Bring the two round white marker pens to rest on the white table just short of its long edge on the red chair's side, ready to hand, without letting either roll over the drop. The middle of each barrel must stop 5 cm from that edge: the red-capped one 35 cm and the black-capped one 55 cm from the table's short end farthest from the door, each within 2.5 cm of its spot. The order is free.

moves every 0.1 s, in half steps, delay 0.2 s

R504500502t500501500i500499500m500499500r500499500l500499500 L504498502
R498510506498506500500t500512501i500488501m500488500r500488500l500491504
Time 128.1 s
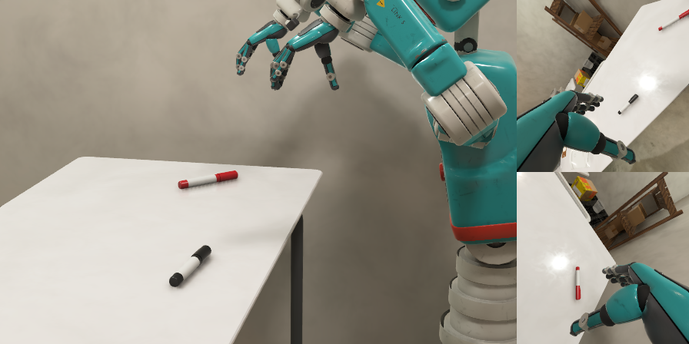C516 R500569626500600500402500522063t510492581i514569582m503570583r492570580l481569568e549553661 L516558539500600500598500478063t510508581i514431582m503430583r492430580l481431568e565560514

R488528514496514502500t500514501i500487501
R475548523494526502500t500512500i500489500m500488500r500489500l500492503 L502500500
R465566531494536502500t500506500i500498500m500499500
R459578535494540504500t502526494i500487498m500492499r500496500l500496501
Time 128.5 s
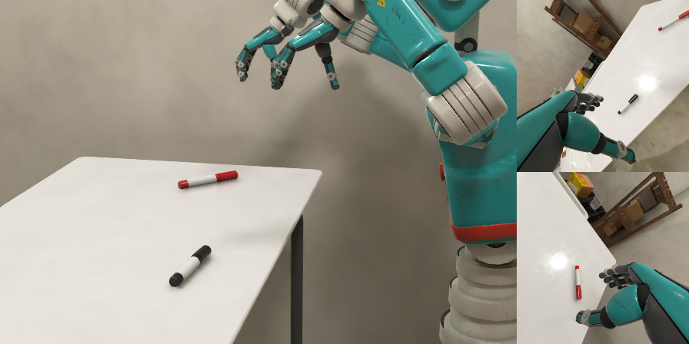C516 R497575628500600498405500531042t510505582i514556583m503558583r492558580l481560571e548557662 L516558539500600500598500478063t510508581i514431582m503430583r492430580l481431568e565560514

R459582537492542506500t501513498i500494499m500496499
R459582537492544506500t502524492i500485497m500490498
R457582537494544506500t499486502i500506500m500501500
R457582537494542506500i500508501m500503501
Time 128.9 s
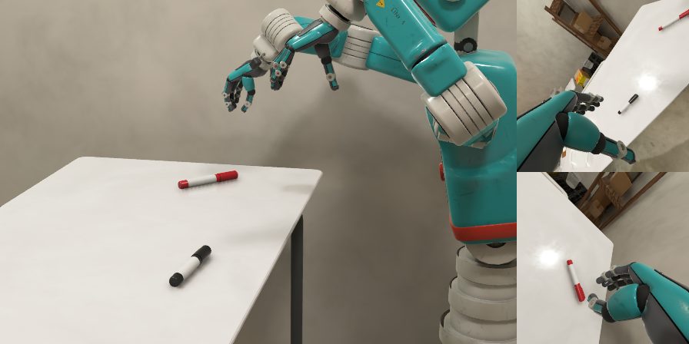C516 R489589634496600494416500555017t511523580i514548582m503552582r492554580l481556572e546563662 L515558539500600500598500478063t510508581i514431582m503430583r492430580l481431568e565560514

R459580535494542508500
R467570531496538508500
R475554523496528506500
R486534516498518504500
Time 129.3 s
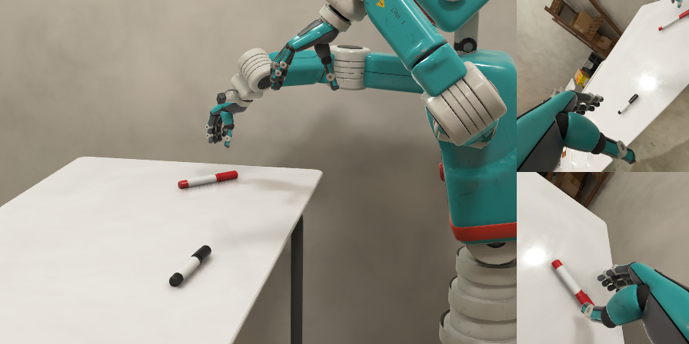C516 R480606641490599492437500578034t510510582i514554583m503554583r492554580l481556572e543573658 L515558539500600500598500478063t510508581i514431582m503430583r492430580l481431568e565560514

hold
hold
hold
hold
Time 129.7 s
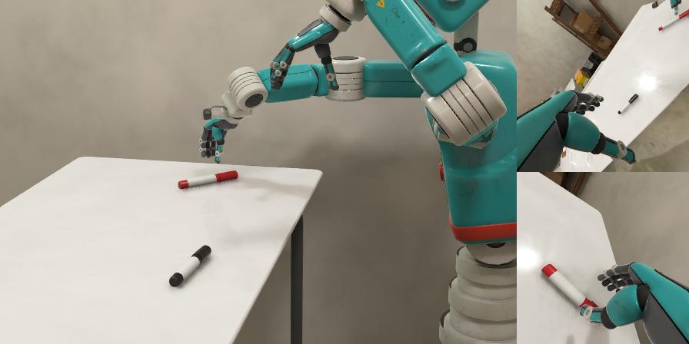C516 R476612644487599492446500584036t510508582i514554583m503554583r492554580l481556572e541577653 L516558539500600500598500478063t510508581i514431582m503430583r492430580l481431568e565560514

hold
R506498502
R508496502
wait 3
R504520500
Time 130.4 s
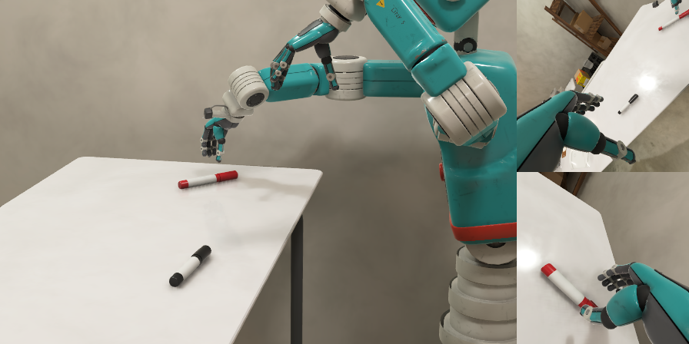C516 R477612644487599492446500584036t510508582i514554583m503554583r492554580l481556572e541577653 L516558539500600500598500478063t510508581i514431582m503430583r492430580l481431568e565560514

R504540500e498516490
R504548500
R504544502
R506534502
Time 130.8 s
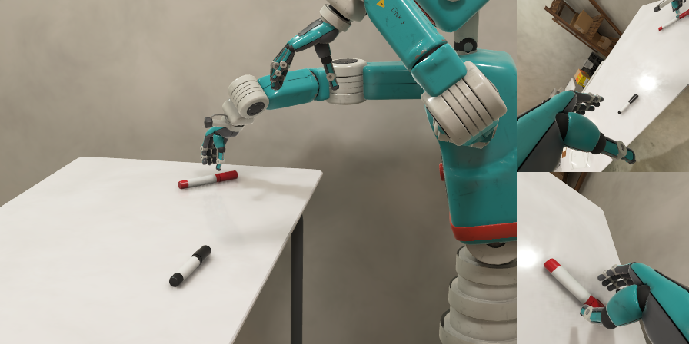C516 R477618644487599492446500584036t510508582i514554583m503554583r492554580l481556572e541579653 L516558539500600500598500478063t510508581i514431582m503430583r492430580l481431568e565560514

R506522500498500500500
hold
R504504500
hold
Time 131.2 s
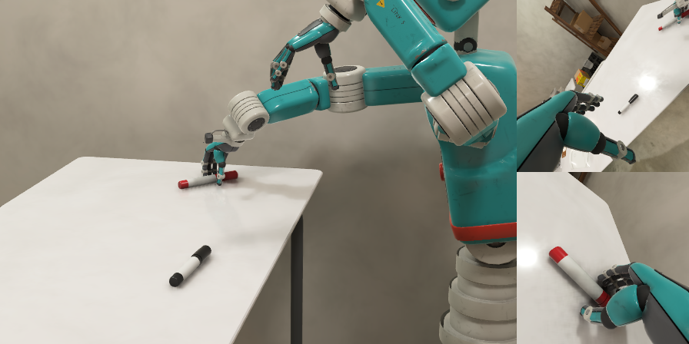C516 R477624644487599491446500584036t510508582i514554583m503554582r492554580l481556572e542582652 L516558539500600500598500478063t510508581i514431582m503430583r492430580l481431568e565560514

hold
R504498502t500507500i500494500m500495501r500494500l501495500
R504496502t500513500i500488500m500489501r500488500l501489500
R504496500t500512500i500488500m500488500r500488500
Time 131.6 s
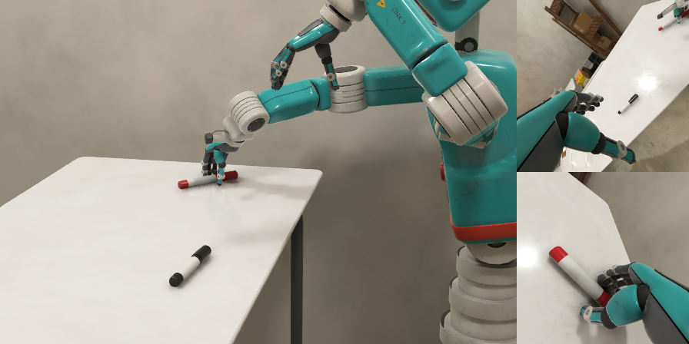C516 R477624644487599492446500584034t510509582i514553583m503554582r492553580l482555573e541582652 L516558539500600500598500478063t510508581i514431582m503430583r492430580l481431568e565560514

Rt500506500i500495500m500493500r500495500
Rt501506498i500496499m500499499r500496500l500494500
Rt501508497i500496498m500500499r500496500
Rt500506498i500496499
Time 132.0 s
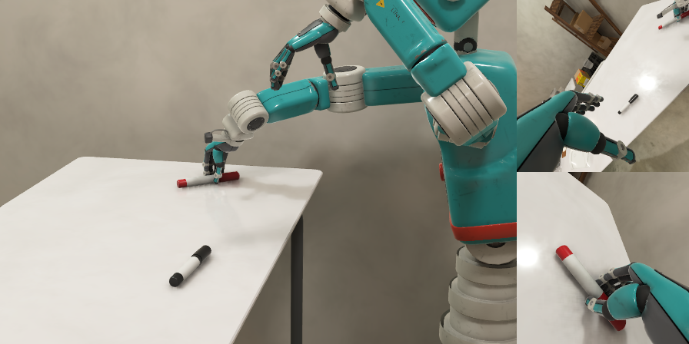C516 R477623644487599491446500584014t510519582i514543583m503543583r492543581l482544573e541582652 L516558539500600500598500478063t510508581i514431582m503430583r492430580l481431568e565560514

R506496502t500507499i500495499m500499500l500497499
R506488502i500494499r500498499
R504476502t500507498r500498499
R504458500t500508497
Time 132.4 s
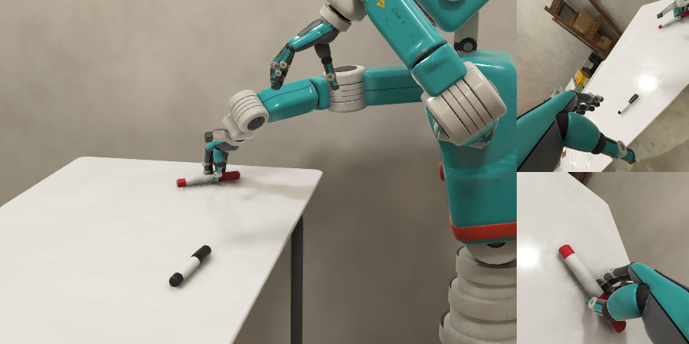C516 R477623644487599491446500584013t510520582i514543583m503543582r492540581l482540572e541582652 L516558539500600500598500478063t510508581i514431582m503430583r492430580l481431568e565560514

R504448500r500499500
R506464502
R506486502t499508498l500501500
Rr500498499
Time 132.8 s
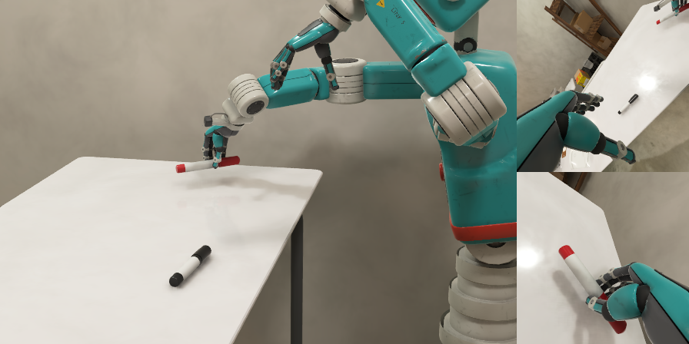C516 R477615644487599491446500584012t511520582i514543583m503542582r491540581l482539572e541578653 L516558539500600500598500478063t510508581i514431582m503430583r492430580l481431568e565560514

hold
hold
R510498482500490500500
R519498463500480500500
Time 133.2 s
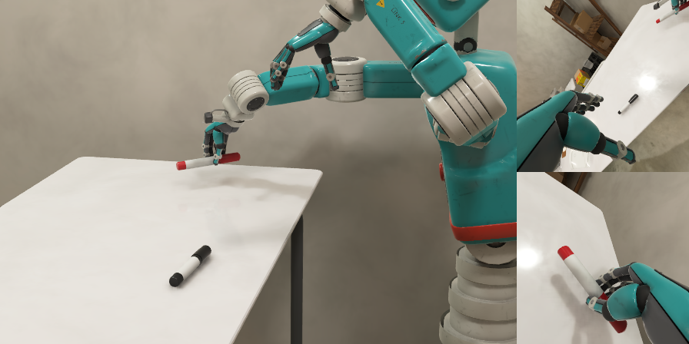C516 R477614644487599491446500584013t510520582i514543583m503542582r491540581l482541572e541578653 L516558539500600500598500478063t510508581i514431582m503430583r492430580l481431568e565560514

R530498441500468500500
R536498425500460500500e500494504
R538498417500456500500
R538500415500454500500
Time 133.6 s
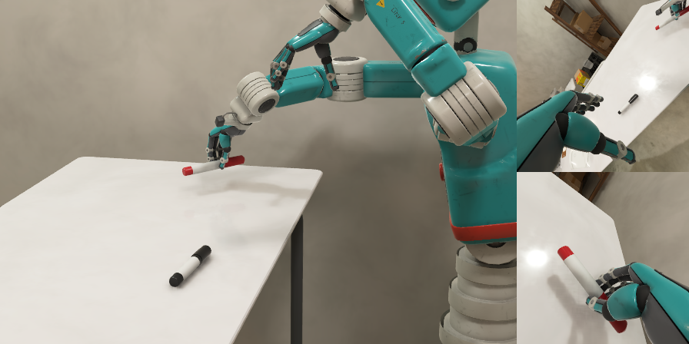C516 R481614634489599489432500574013t510520582i514543583m503542582r491540580l482541572e542578655 L516558539500600500598500478063t510508581i514431582m503430583r492430580l481431568e565560514

R538500413500454500500
R538502413500454500500
R538504413500454500500
R536506413498454500500
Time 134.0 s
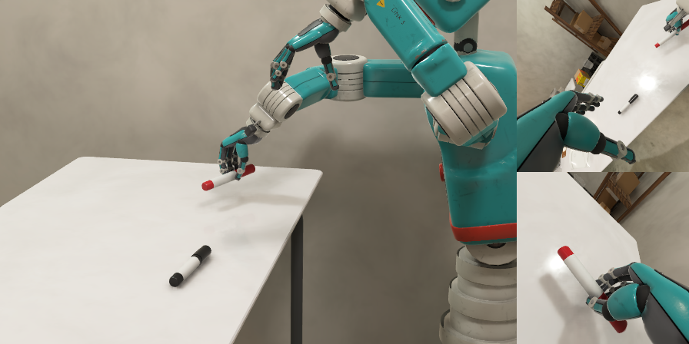C516 R488614616493599487412500548012t510520582i514543583m503542582r491540580l482541572e542577654 L516558539500600500598500478063t510508581i514431582m503430583r492430580l481431568e565560514

R534506419498458500500
R534508425498460500500e495502468
R530512433500464500500
R526514443500470502500
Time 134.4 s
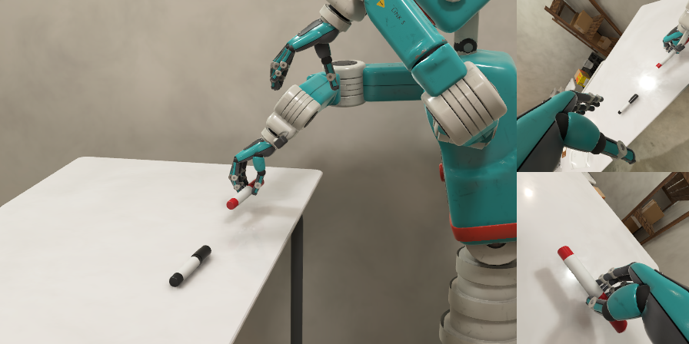C516 R496616596498599484401500515012t510520582i514543583m503542582r491540580l482541572e540579647 L516558539500600500598500478063t510508581i514431582m503430583r492430580l481431568e565560514

R519518459500478500500
R515522472500484500500e502530482
R510522486
R506518496
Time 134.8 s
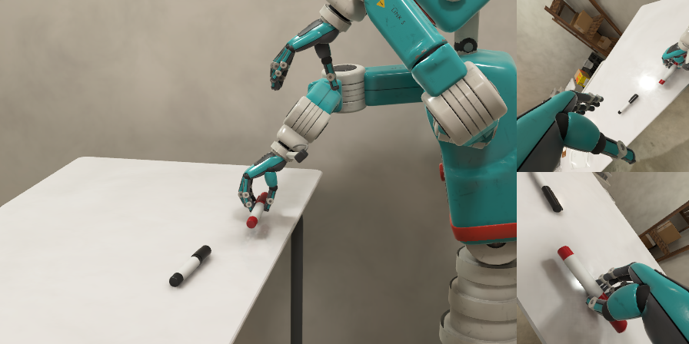C516 R499620587500599485400500498012t510520582i514543583m503542582r491540580l482541572e540580643 L516558539500600500598500478063t510508581i514431582m503430583r492430580l481431568e565560514

R502510500
R502504502
hold
hold
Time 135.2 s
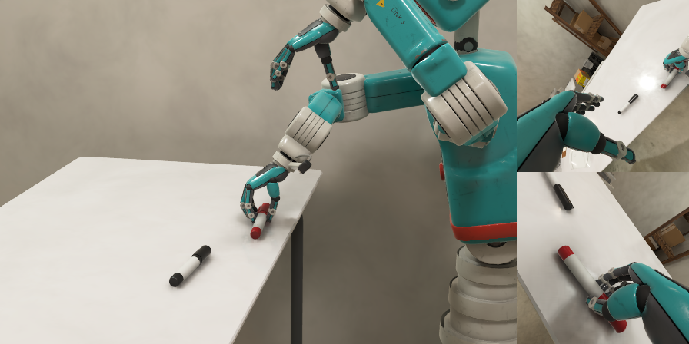C516 R500623586500599485400500496012t510520582i514543583m503542582r491540580l482541572e540584641 L516558539500600500598500478063t510508581i514431582m503430583r492430580l481431568e565560514

hold
hold
hold
R500498502
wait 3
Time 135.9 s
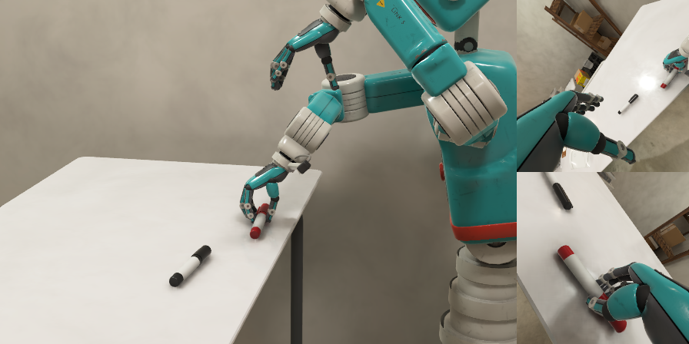C516 R500623586500599485400500496012t510520582i514543583m503542582r491540580l482541572e540584641 L516558539500600500598500478063t510508581i514431582m503430583r492430580l481431568e565560514

R504500502t499504499i500497499r500499500 Lt500488501i500512501m500512500r500512500l500509504
Rt499500500i500499500r500499500
Rt500498500i500502500m500502500r500502500l500502500 Lt500488500i500511500m500512500r500511500l500509503
Rt500496500i500505500m500505500r500504500l500505500 Lt500496500i500500499m500501500
Rt500490500i500511500m500511501r500511500l499512501 Lt501477496i500511499m500507499r500504500l500504501
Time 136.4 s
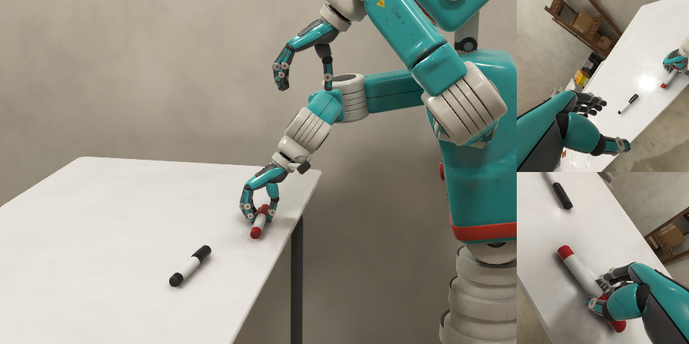C516 R500623586500599485400500496014t510519582i514543583m503542582r491540581l482541572e540584641 L516558539500600500598500478046t510497583i514442583m503441583r492441580l481439571e565560514

Rt500490500r500513500l500511500 L502502502t500490499i500504500m500503500
R502492502t500493500r500509499l500508500 L490518502t502474492i500515498m500510499
R502486502l500504499 L474538501500502500500t500511501i500497500m500499500
R502480502 L456560499m500498500
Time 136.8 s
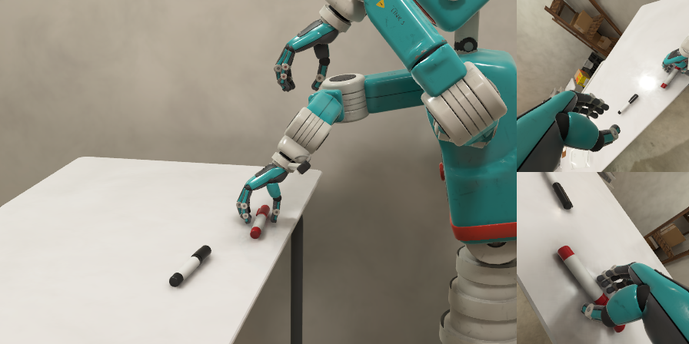C516 R500623586500599485400500496035t510509582i514554583m503553583r491553581l482553572e540584641 L515560539500600500598500478019t511478580i514451583m503448583r492445580l481444572e564561514

R504478502 L446576497500504500500t499517503
R504472500l500501500 L440584496
R504466500 L438586498500504502500
R504460502500498500500 L438586498500504502500
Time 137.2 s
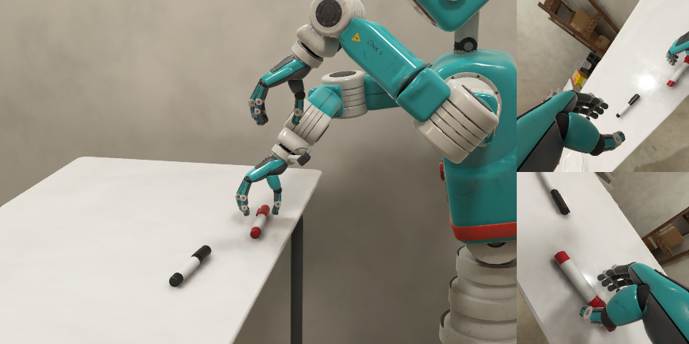C516 R500619586500599485400500496036t510508582i514554583m503554583r491554580l481555572e540583642 L505572538501600500597499476034t510491582i514447583m503446582r492445580l481444573e562565513

R502456502 L440586496500504502500
R502454502 L438586496500504500500
R504452502 L438586496500504500500
R504456502e500468498 L438584496500504502500
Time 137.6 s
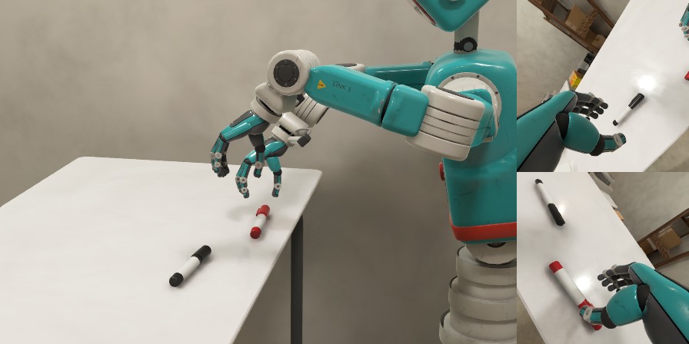C516 R500611586500599485400500495036t510508582i514554583m503554583r491554580l482556572e540579642 L491591538500600500596500473036t510492582i514446583m503446582r492445580l481444573e559566514

R504462502e500460494 L442580498
R502470500 L452564499500502502500
R502478500 L464546501500502502500
R504490502 L482524502500502502500
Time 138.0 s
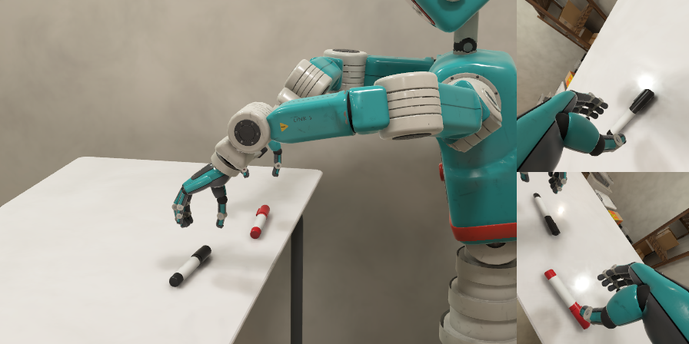C516 R500603586500599485400500495036t510508582i514554583m503554583r491554580l482556572e540572642 L478608537501600500596499471036t510492582i514446583m503446582r492445580l481444573e549562521

L496508502
R504498502
hold
hold
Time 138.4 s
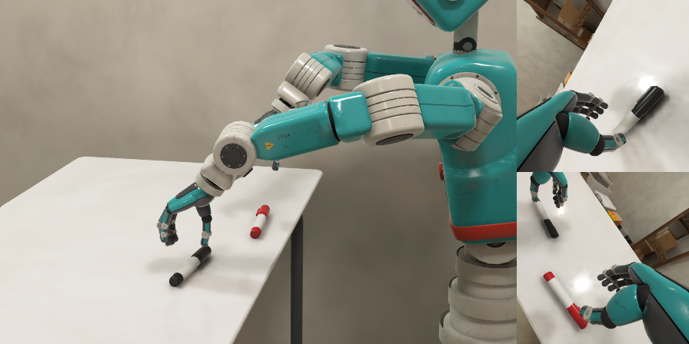C516 R500601586500599485400500495036t510508582i514554583m503554583r491554580l482556572e540570642 L474613536500600500595500470036t510492582i514446583m503446582r492445580l481444573e543564524

hold
L506496504
L508496504
L510496504
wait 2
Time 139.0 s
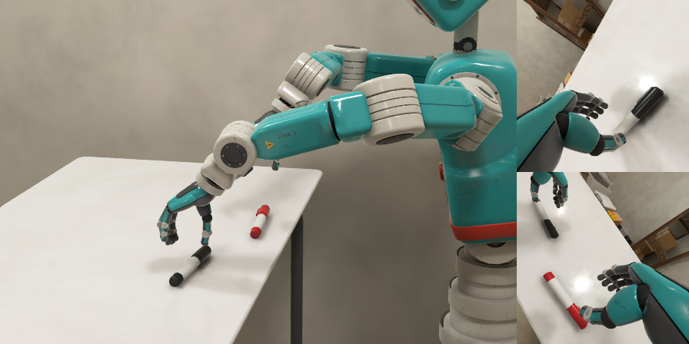C516 R500601586501599485400500495036t510508582i514554583m503554583r491554580l482556572e540570642 L475613537500600500595500470036t510492582i514446583m503446582r492445580l481444573e543564524

hold
L508514502
L512532500
L512540498
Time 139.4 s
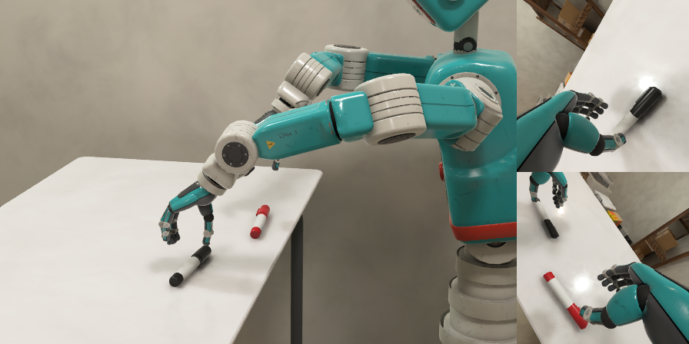C516 R500601586501599485400500495036t510508582i514554583m503554583r491554580l482556572e540570642 L475613537500600500595500470036t510492582i514446583m503446582r492445580l481444573e543564524

L508536498
L506528500
L506518502
L506508504
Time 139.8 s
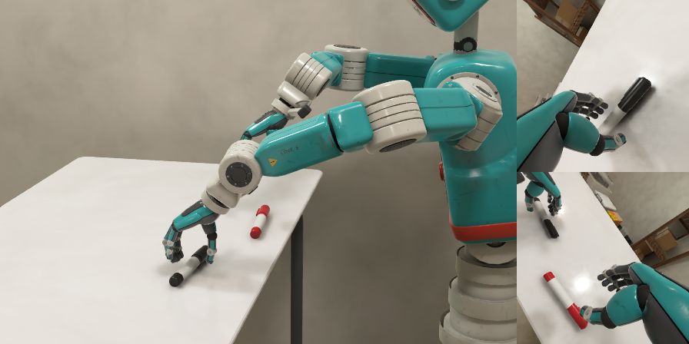C516 R500601586501599485400500495036t510508582i514554583m503554583r491554580l482556572e540570642 L476620536500600500595500470036t510492582i514446583m503446582r492445580l481444573e543567524

hold
hold
hold
Lt500488500i500512500m500512500r500512500l500510500
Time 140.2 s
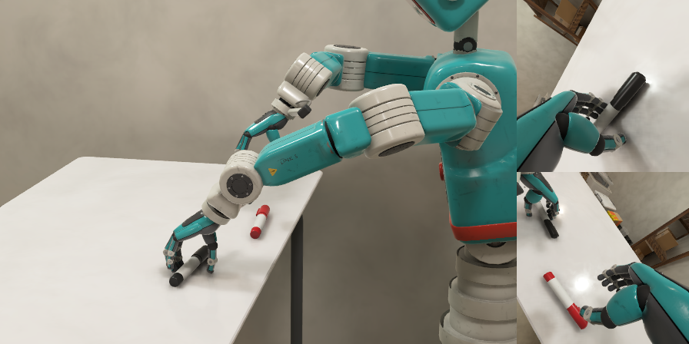C516 R500601586501599485400500495036t510508582i514554583m503554583r491554580l482556572e540570642 L476623536500600500595500470036t510492582i514446583m503446582r492445580l481444573e542568524

hold
Lt500488500i500512500m500512500r500512500l501509499
Lt500494498i500503499m500501499l501507499
Lt501491497i500504498m500501499r500505500l500506500
Lr500502499
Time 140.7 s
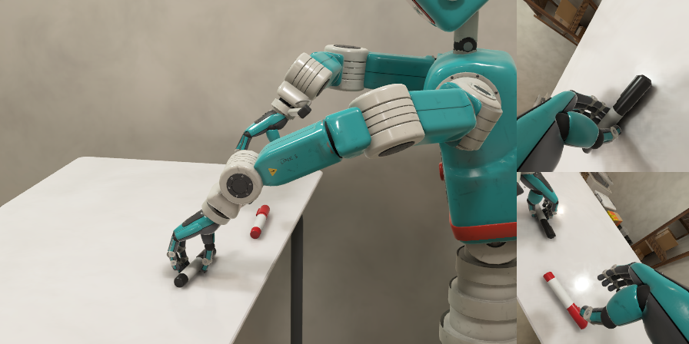C516 R500601586501599485400500495036t510508582i514554583m503554583r491554580l482556572e540570642 L476623536500600500595500470014t510481583i514458583m503457583r492457581l482454572e542568524

L504492502i500506499m500502500r500503499l500503500
L504482502t499492498
L504466502r500502499
L506450502
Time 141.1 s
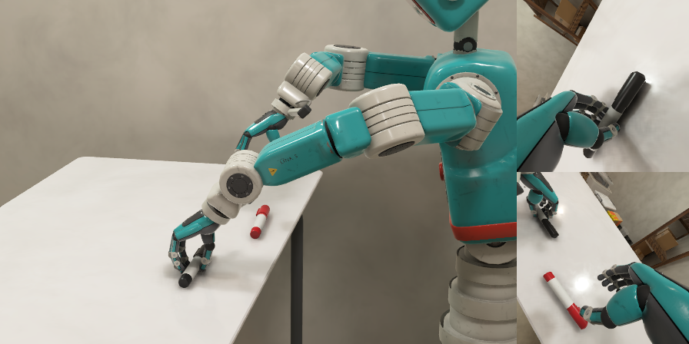C516 R500601586501599485400500495036t510508582i514554583m503554583r491554580l482556572e540570642 L476623536500600500595500470012t511480582i514457582m503458582r491459581l482460572e542567524

L506452502
L506472502
hold
hold
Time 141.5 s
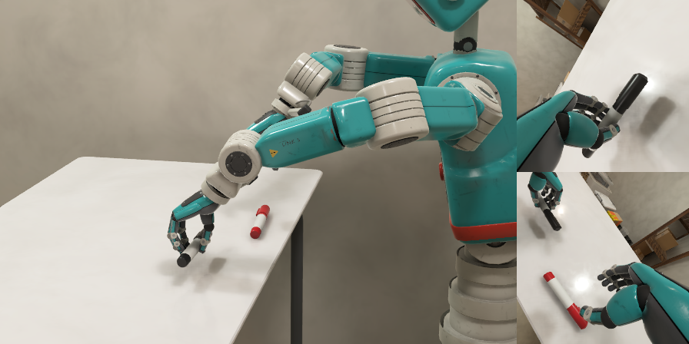C516 R500601586500599485400500495036t510508582i514554583m503554583r491554580l482556572e540570642 L476615536500600500595500470012t510480582i514458583m503458582r491460580l482461572e544565523

hold
L526500499
L548502495498500500500
L560510492
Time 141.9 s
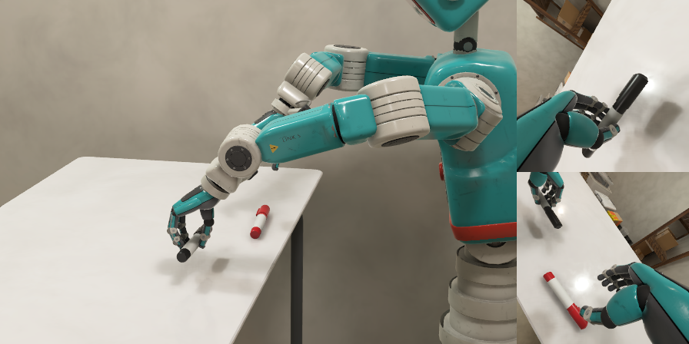C516 R500601586501599485400500495036t510508582i514554583m503554583r491554580l482556572e540570642 L476614536500600500595500470012t510480582i514458583m503458582r491460580l482461572e544564523

L558520494
L544530497
L528532501
L514528500
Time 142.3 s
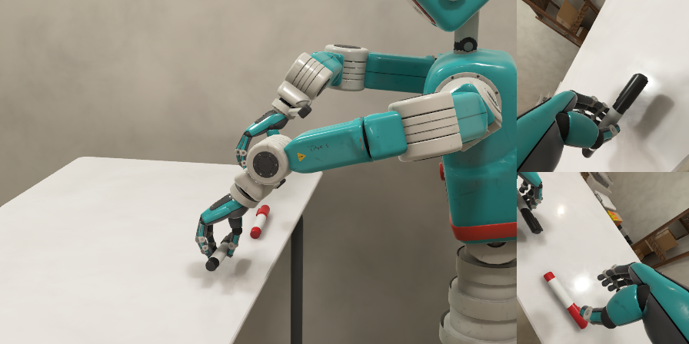C516 R500601586500599485400500495036t510508582i514554583m503554583r491554580l482556572e540570642 L487618534500600500595500470012t510480582i514458583m503458582r491460580l482461572e553568517

L508520500
L506510502
hold
hold
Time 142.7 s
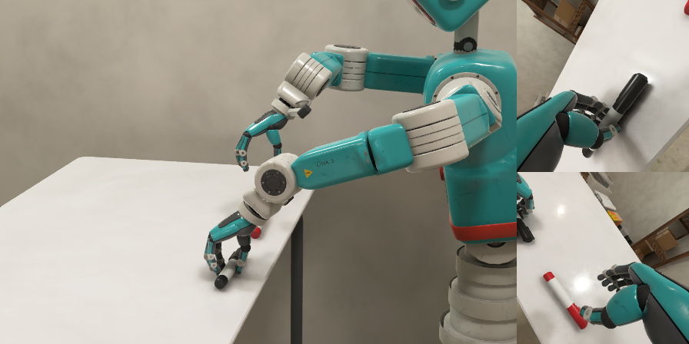C516 R500601586501599485400500495036t510508582i514554583m503554583r491554580l482556572e540570642 L489623534500600499595500470012t510480582i514458583m503458582r491460580l482461572e555570515

hold
Lt499496499i500503499r500501500
L504500500t500499500i500500501m500501500r500500501
Lt500502500i500498500m500498500r500498500l500498500
Lt500504500i500496500m500495500r500496500l500495500
Lt500510499i500488499m500489500r500491499l499488500
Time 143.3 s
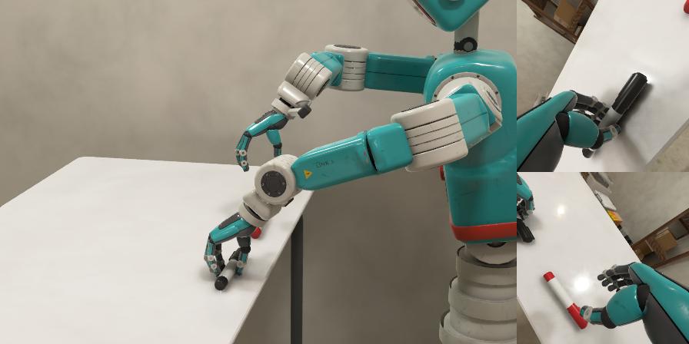C516 R500601586500599485400500495036t510508582i514554583m503554583r491554580l482556572e540570642 L489624534500600499595500470013t510481582i514458583m503458582r491459581l482461572e555570516

L506496502t500512499i500485499m500490500r500488500l499488501
L506486502t500512499i499486499l500489500
L506470502t500504500i499494500
L506452502t500499500i500501500l501497499
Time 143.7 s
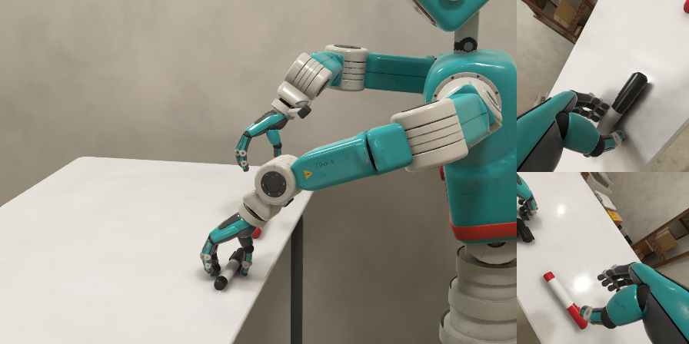C516 R500601586501599485400500495036t510508582i514554583m503554583r491554580l482556572e540570642 L489623534500600499595500470034t510491582i514446582m503448582r491449580l481449573e555570516

L506440502t500498501i500504501r501500500
L506428502
L506422502
L506432502t500499500
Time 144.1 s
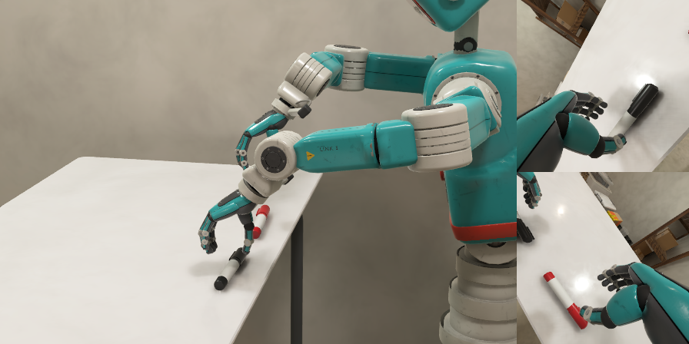C516 R500601586501599485400500495036t510508582i514554583m503554583r491554580l482556572e540570642 L489612534500600499595500470037t510493582i514446583m503446582r492446581l482445572e557570514

L506450500
L504472500
hold
L506498502
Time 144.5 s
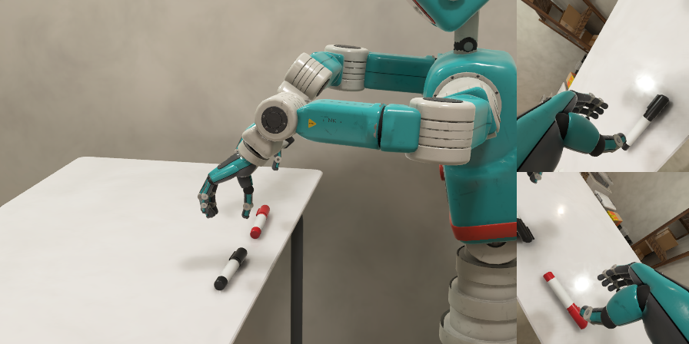C516 R500601586501599485400500495036t510508582i514554583m503554583r491554580l482556572e540570642 L489601534500600499595500470036t510492582i514446583m503446582r492446581l482444572e558568514

hold
hold
hold
hold
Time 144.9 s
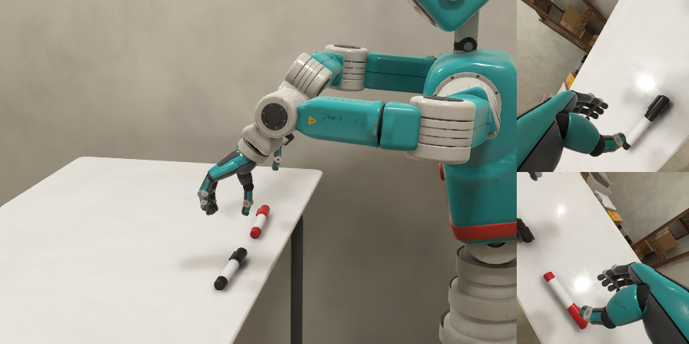C516 R500601586501599485400500495036t510508582i514554583m503554583r491554580l482556572e540570642 L489601534500600499595500470036t510492582i514446583m503446582r492446581l482444572e558568515

hold
hold
hold
hold
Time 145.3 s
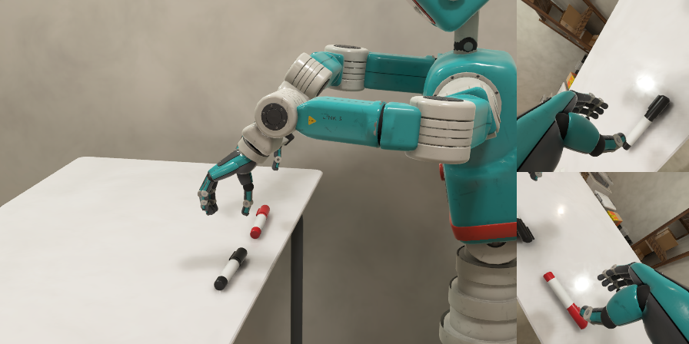C516 R500601586501599485400500495036t510508582i514554583m503554583r491554580l482556572e540570642 L489601534500600499595500470036t510492582i514446583m503446582r492446581l482444572e558568515

hold
hold
hold
hold
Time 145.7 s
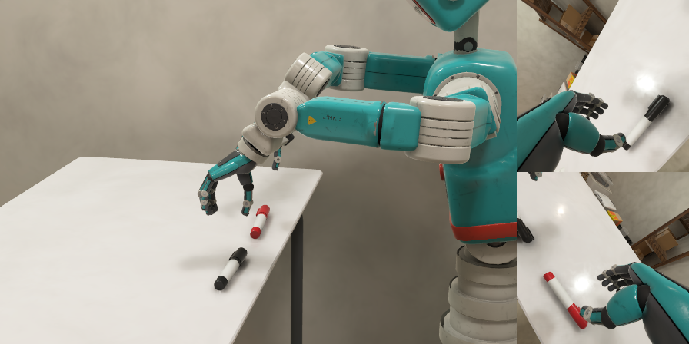C516 R500601586501599485400500495036t510508582i514554583m503554583r491554580l482556572e540570642 L489601534500600499595500470036t510492582i514446583m503446582r492446581l482444572e558568515

done
